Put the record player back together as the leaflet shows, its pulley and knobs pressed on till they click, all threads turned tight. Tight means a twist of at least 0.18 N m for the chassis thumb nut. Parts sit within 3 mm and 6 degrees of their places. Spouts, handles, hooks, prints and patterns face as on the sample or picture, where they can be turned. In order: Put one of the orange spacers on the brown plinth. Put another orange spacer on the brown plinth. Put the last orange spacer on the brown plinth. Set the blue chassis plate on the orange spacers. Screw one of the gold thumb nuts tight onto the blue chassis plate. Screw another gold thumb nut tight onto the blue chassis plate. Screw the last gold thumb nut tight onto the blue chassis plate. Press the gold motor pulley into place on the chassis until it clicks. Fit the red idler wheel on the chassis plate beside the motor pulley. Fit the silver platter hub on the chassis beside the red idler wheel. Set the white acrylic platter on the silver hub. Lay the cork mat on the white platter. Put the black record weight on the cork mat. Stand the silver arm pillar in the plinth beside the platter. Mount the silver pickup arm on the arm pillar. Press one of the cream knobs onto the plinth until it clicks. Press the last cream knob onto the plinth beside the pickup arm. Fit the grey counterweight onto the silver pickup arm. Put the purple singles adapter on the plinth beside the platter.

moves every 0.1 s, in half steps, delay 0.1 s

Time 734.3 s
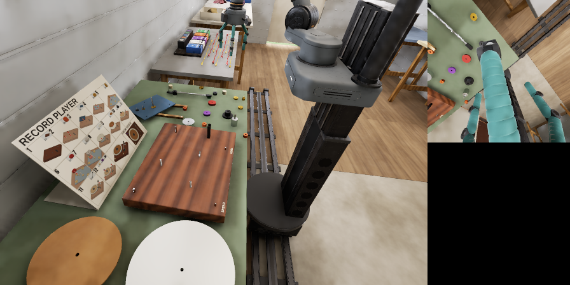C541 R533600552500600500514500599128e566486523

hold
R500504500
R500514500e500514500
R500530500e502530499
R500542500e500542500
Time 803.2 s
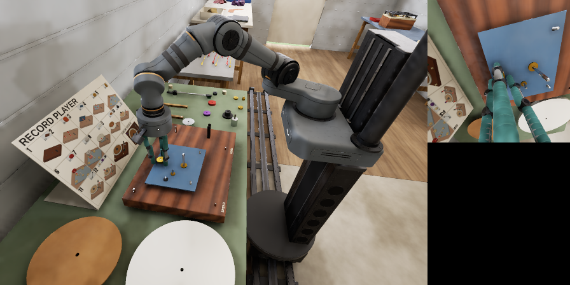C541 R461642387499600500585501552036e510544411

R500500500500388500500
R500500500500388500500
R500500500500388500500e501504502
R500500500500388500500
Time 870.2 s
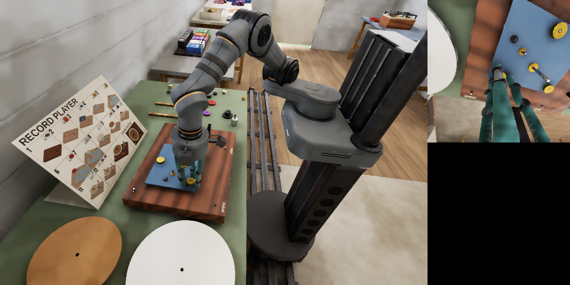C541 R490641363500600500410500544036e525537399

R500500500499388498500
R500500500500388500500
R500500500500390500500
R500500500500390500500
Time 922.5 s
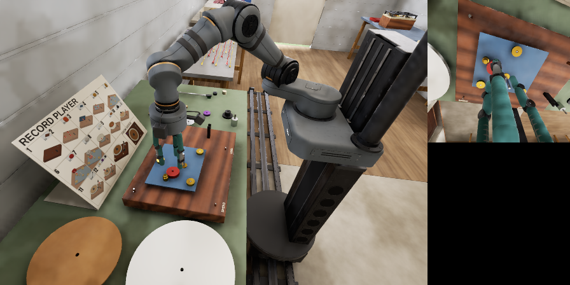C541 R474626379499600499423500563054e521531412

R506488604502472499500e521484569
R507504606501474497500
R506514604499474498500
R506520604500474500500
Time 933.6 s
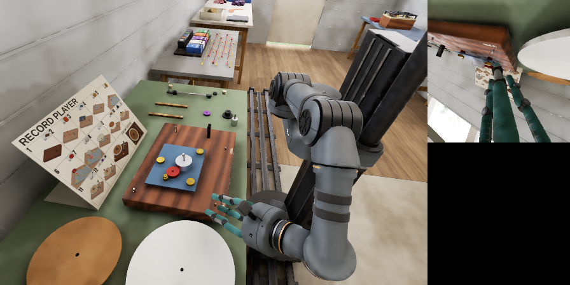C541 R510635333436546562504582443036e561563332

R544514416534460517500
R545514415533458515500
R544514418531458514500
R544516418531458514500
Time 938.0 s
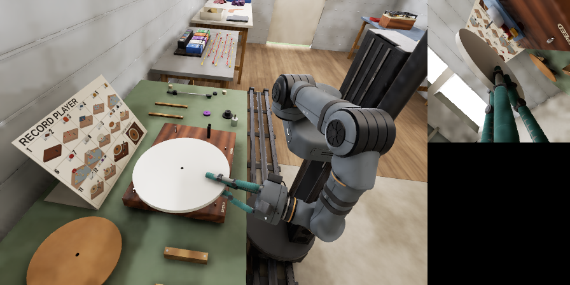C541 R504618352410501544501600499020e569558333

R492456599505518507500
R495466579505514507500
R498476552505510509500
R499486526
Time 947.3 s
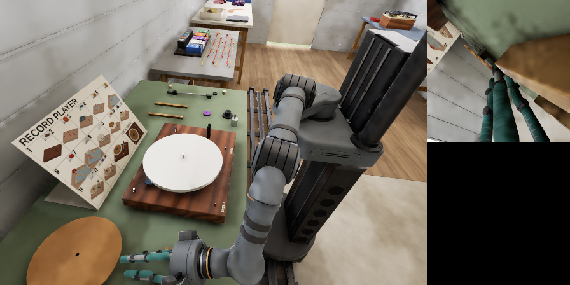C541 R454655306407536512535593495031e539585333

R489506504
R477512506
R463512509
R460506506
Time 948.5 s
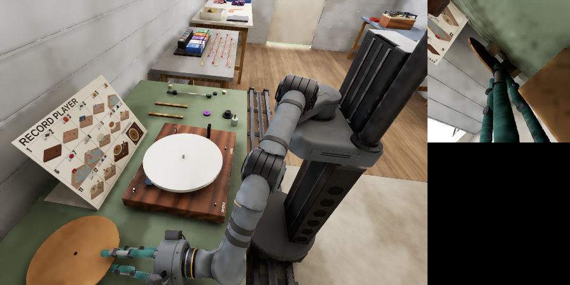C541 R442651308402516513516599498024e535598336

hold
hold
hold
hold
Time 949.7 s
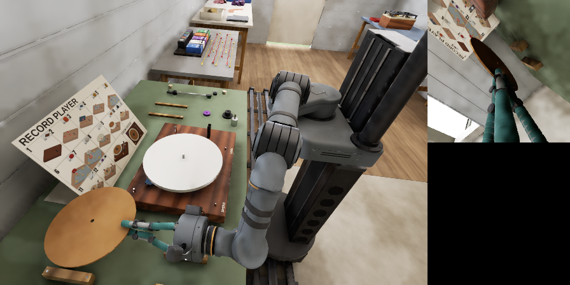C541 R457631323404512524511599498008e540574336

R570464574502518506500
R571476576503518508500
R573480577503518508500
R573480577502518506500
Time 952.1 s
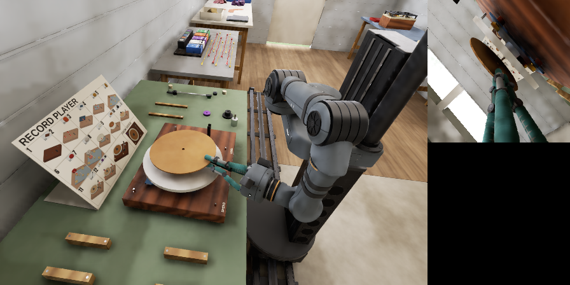C541 R503628371417507555506600495008e565564338

R499514498
R500514500
R500516500
R500516500
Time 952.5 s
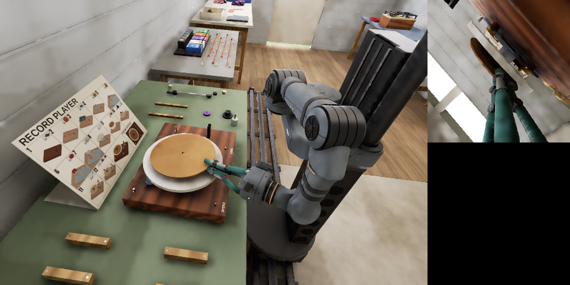C541 R503630370417508555506600495008e565566337

R500510500
hold
hold
hold
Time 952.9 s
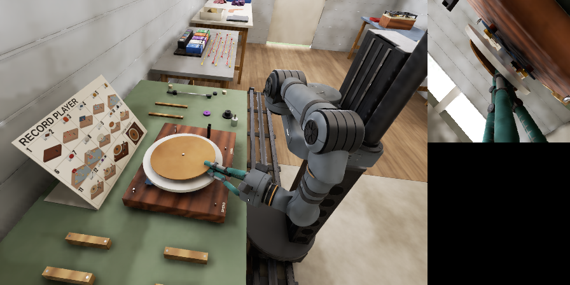C541 R503632370417508555506600495008e565568337

R500500500500500500511
R500498500
hold
hold
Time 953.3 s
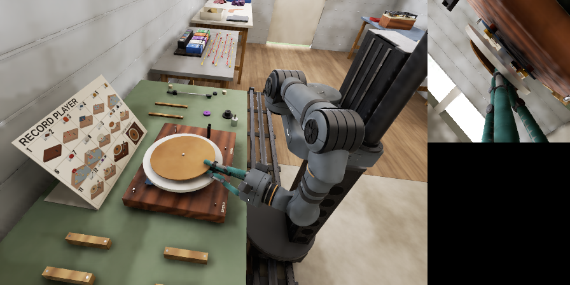C541 R503632370417508555506600495019e565567337

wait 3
R509500495
R516500490
R520500486
R522500485
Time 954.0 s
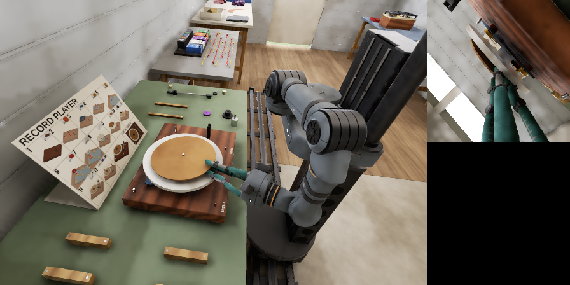C541 R505632369417508555506600495019e567568336

R522500485
R522500485
R520500486
R517500487e513504500
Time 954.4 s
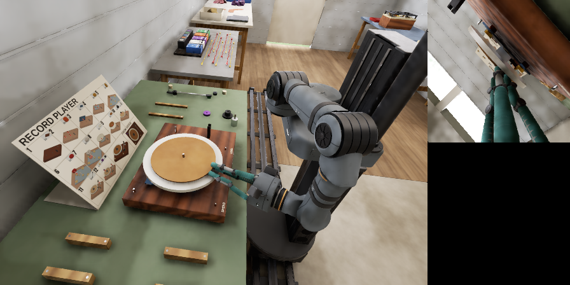C541 R510632366417508555506600495019e571568334

R510500492
hold
hold
R501482502496504501500
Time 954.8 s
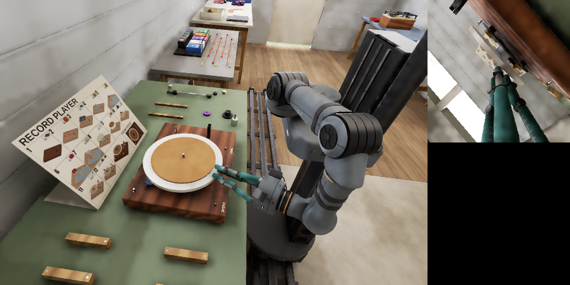C541 R512632365417508555506600495019e572568334

R501462508490510502500
R504448535477520502500
R508446563465528504529
R510468586460534506500
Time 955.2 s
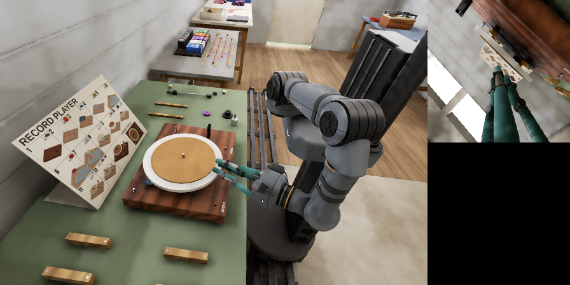C541 R513624369423515562504598482019e568553341

R513498598460536506500
R514516601462536506500e459462575
R516520601462536506500e460462583
R516520601462538506500e461456585
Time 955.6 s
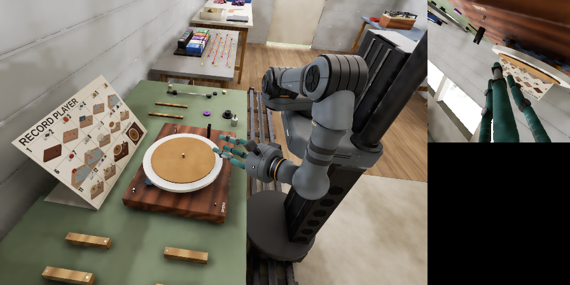C541 R516623390439532573492589454047e560543358

R515520599462538506500
R514520597461538504500
R515522599461538504500
R515522599461538504500
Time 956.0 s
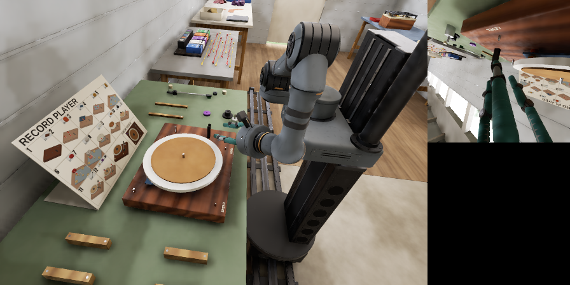C541 R519628411458552575473571435048e552532378

R514520597462538506500
R514520595463538505500e483456628
R516520596463538503500e490462634
R516520596463538503500e507470645
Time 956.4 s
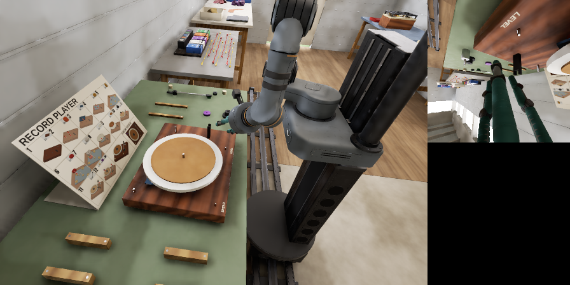C541 R522632432476571566451550429048e548524405

R516520596463538505500e520472646
R516518594463538505500e528478639
R514518595463538503500e533480637
R511518594463538503500e534486626
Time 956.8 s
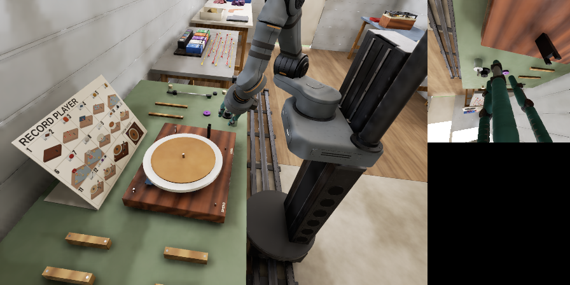C541 R524636450488585552433531433048e552520428

R514520595463540505500e528490616
R516520594463540505500
R512522591465538502500
R509526588465538502500
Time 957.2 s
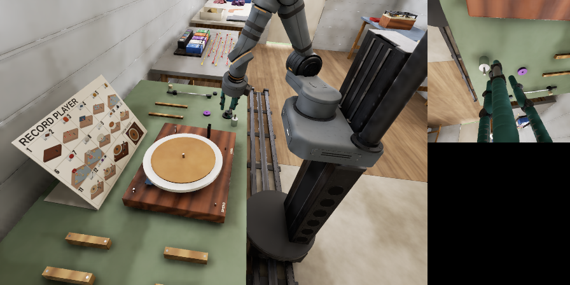C541 R527640471498596528414513450048e557518454

R508530586467538504500
R507524572474530503500
R506516551482522502500
R503506525490510502500
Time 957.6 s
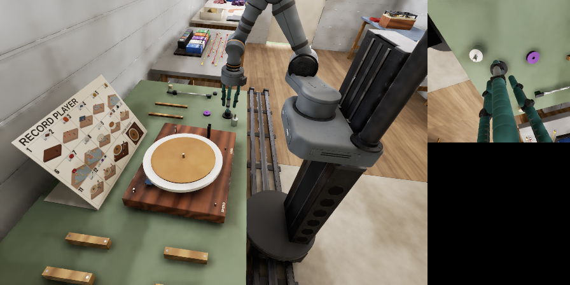C541 R529646489500600504404501472048e555520475

hold
hold
hold
R502514499
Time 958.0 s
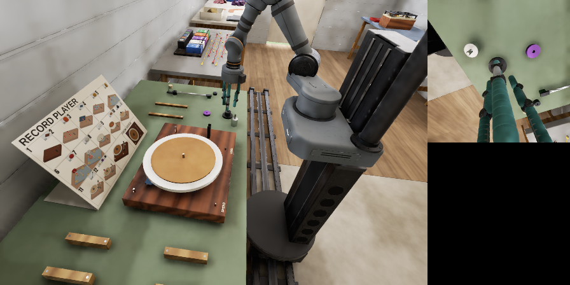C541 R529647492500600499403499476048e556522479

R500528500502502499500
R500540500
R500544500500500500500
R500536500
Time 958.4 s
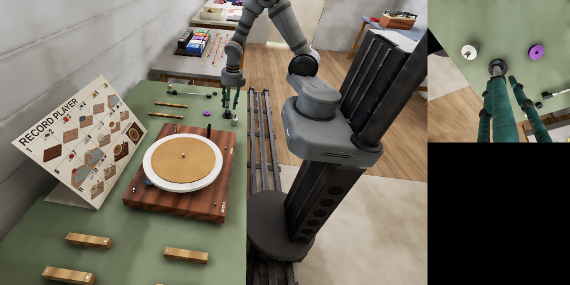C541 R529652492500600500403500477048e552525480

R500522500500500500460
R500510500501500502460
R500504500501500502460
R500500500500500500460
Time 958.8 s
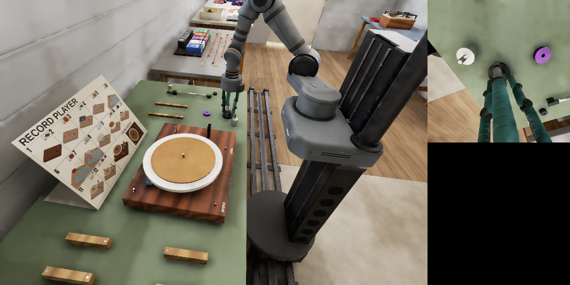C541 R530658492500600500403500477037e549529482

R500500500
hold
hold
R499480498
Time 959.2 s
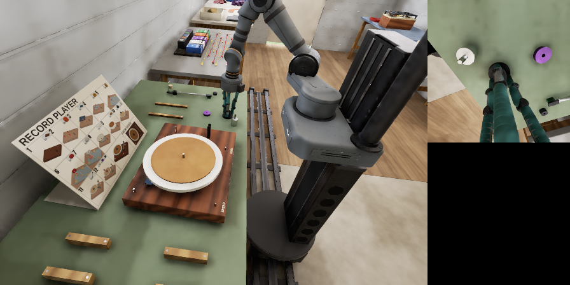C541 R530658492500600500403500477030e549529482

R495460493
R486442469
R475432443
R467436423
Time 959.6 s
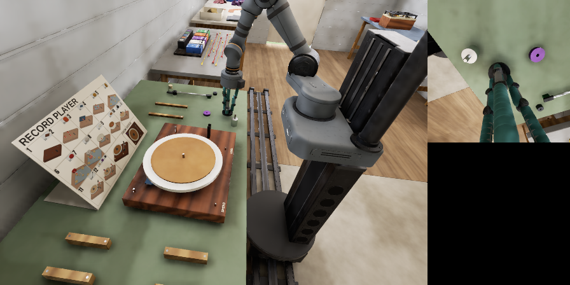C541 R528649487500600500403499477029e553521475

R462446414
R461452412
R460452410
R460452410
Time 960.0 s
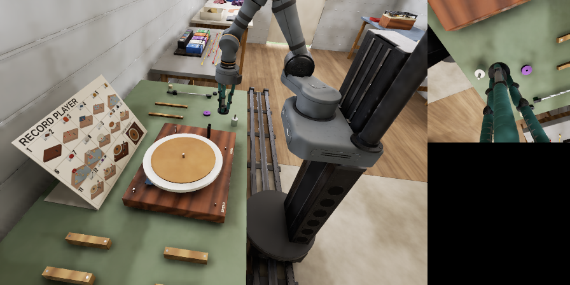C541 R519637469500600500403500477029e554515462

R460452410
R460452410
R460454410
R457466407
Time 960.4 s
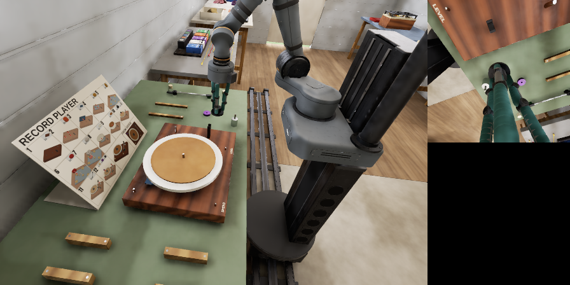C541 R511626450500600500403500477029e554512451

R456480403e472508459
R455488401
R458490403
R457492401
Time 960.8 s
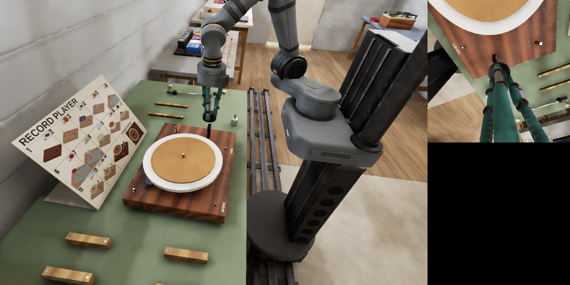C541 R502622429501600500403500477029e546514441

R455492401
R455492401
R455492401
R455492401501500502500
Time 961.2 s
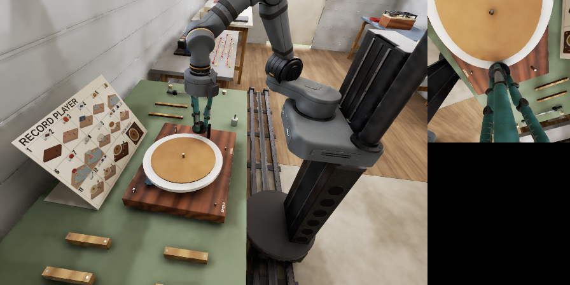C541 R492621407501600500403501477029e536517428

R454492400
R456496399
R458498405
R467498427
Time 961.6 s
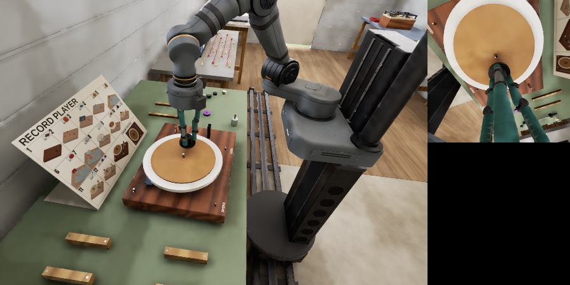C541 R483620386501600500403501477029e527523413

R478498453
R489498476
R497498491
hold
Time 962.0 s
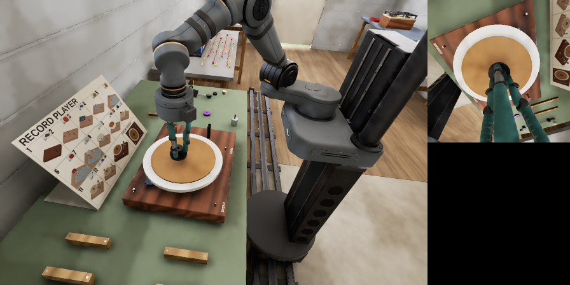C541 R479620376500600500403500477029e524525408

hold
hold
R509502518
R517506534
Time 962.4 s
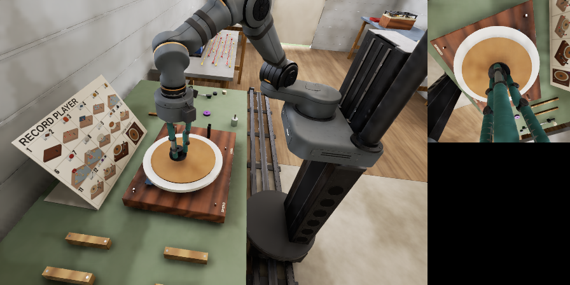C541 R479620377500600500403500477029e525525409

R519508534
R513508525
R506510511
R501512504
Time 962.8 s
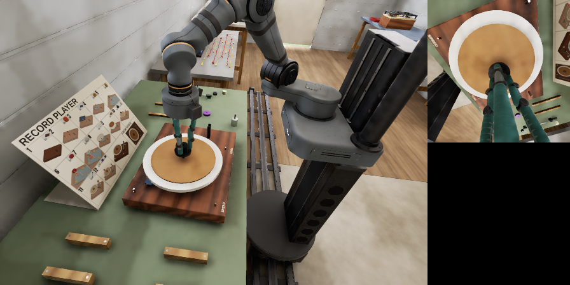C541 R482622383500600500403500477029e527523413

R501512502
R500512500
R502514499
R500516500
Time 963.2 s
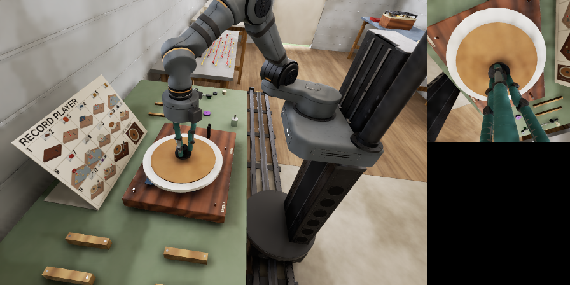C541 R482625383500600500403500477029e526524412

R500516500
R500514500
hold
hold
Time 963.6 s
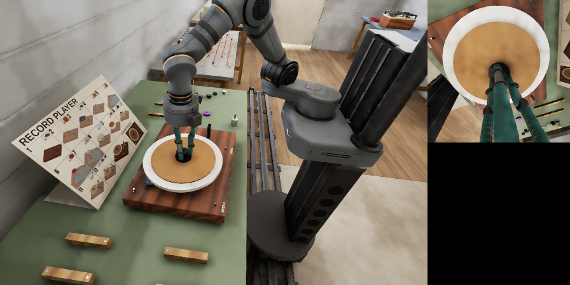C541 R482628383500600500403500477029e525525412

hold
R500500500500500500512
R500498500
hold
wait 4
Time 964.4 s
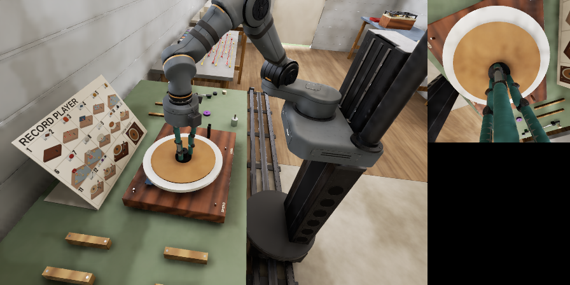C541 R482628383500600500403500477037e525525412

hold
R500480500
R503454503
R510428516
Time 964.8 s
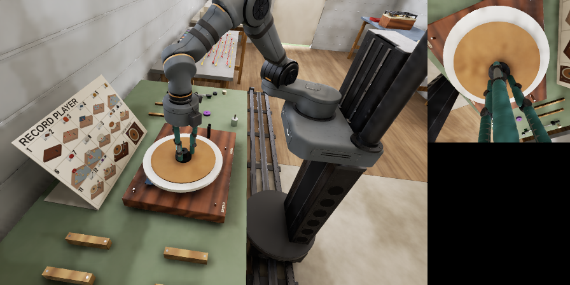C541 R482625383500600500403500477042e527523413

R519418534
R535442562
R550480584500500500506
R558510594
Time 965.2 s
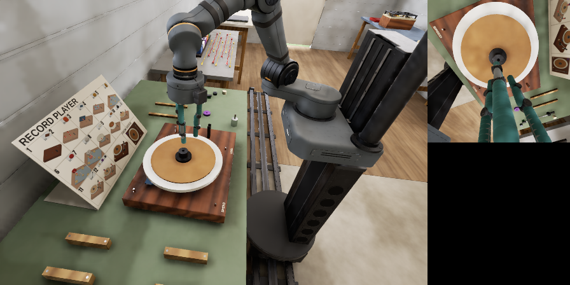C541 R488612392499600499403499477042e537516423

R559526597
R558532594
R558532594501500497500
R558530594
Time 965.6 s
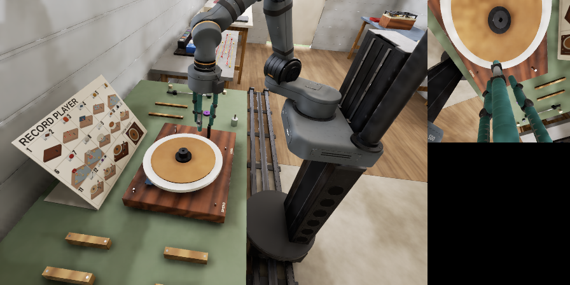C541 R500617413499600499403499477048e547512436

R558532594
R557532592
R557532592
R558532594e537502548
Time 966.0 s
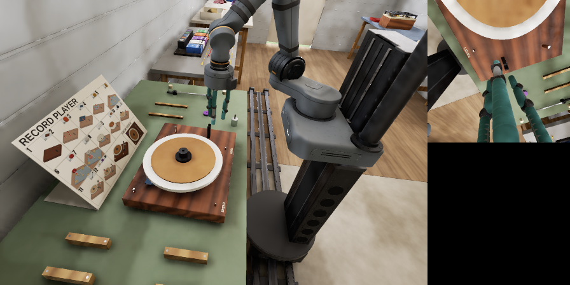C541 R513624433499600499403499477048e556510447

R558532594
R558532594
R555532591e530510547
R555534591e533516550
